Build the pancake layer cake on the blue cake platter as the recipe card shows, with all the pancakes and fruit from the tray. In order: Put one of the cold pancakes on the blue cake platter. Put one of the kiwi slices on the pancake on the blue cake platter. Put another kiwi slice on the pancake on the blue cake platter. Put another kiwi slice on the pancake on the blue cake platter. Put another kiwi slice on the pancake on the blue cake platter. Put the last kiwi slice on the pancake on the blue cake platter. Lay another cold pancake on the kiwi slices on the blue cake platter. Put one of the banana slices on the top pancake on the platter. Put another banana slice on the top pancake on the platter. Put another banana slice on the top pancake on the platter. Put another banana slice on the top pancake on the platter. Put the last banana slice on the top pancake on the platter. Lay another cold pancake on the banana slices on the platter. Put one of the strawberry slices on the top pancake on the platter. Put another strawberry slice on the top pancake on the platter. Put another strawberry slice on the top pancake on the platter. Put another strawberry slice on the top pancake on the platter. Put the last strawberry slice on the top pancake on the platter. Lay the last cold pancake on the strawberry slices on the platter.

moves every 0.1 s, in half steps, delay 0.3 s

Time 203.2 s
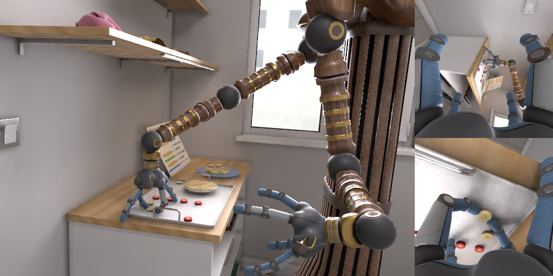C509 R452630571502600502421500562029t500476662i638500664m500525662r365500665e526515627 L539595461416525549449433447195t500610679i610500679m500390679r390500679e620566528

R505478503
R503470502
R502464501
R502454501
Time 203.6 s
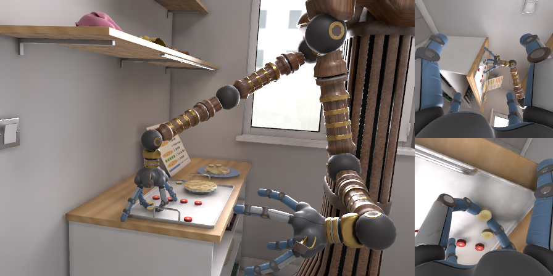C509 R452628571502600502421500562029t500476662i635500666m500525663r366500666e525515629 L539595461416525549449433447195t500610679i610500679m500390679r390500679e620566528

R503452502e485482526
R503458502
R502468504
R502476501
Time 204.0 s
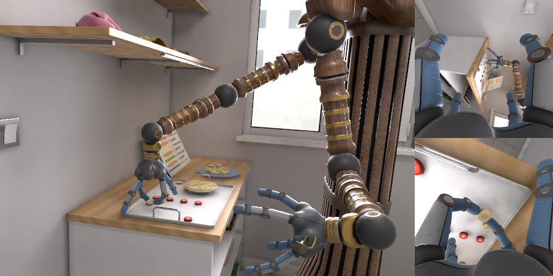C509 R452620571502600502421500562029t500476662i635500666m500525663r366500667e523513635 L539595461416525549449433447195t500610679i610500679m500390679r390500679e620566528

R502486501
hold
R503496502
hold
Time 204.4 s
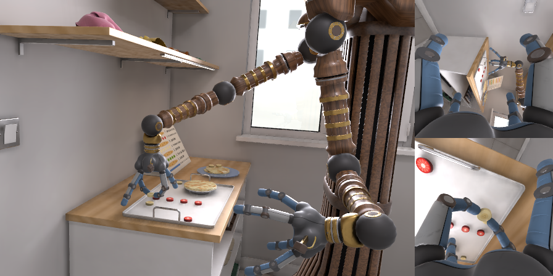C509 R452614571502600502421500562029t500476662i635500666m500525663r366500667e521511640 L539595461416525549449433447195t500610679i610500679m500390679r390500679e620566528

hold
R508488514
R514478529
R521480551
